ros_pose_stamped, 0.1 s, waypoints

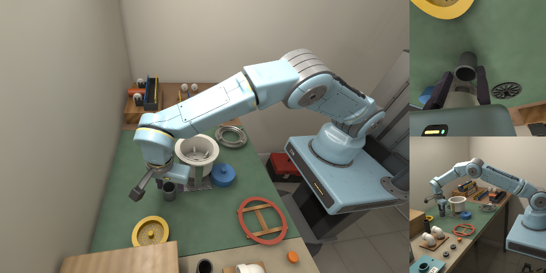R 723 104 52, 1 0 -100, 94 -35 1, 48. Camera 692 423 513, -18 -74 -65, -98 17 8
pose: {position: {x: 0.7230, y: 0.1036, z: 0.0519}, orientation: {x: 0.821, y: 0.571, z: 0.003, w: 0.001}}
gripper: {position: 0.0480}

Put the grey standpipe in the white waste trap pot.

pose: {position: {x: 0.7226, y: 0.1036, z: 0.0489}, orientation: {x: 0.818, y: 0.576, z: 0.001, w: -0.001}}
gripper: {position: 0.0342}
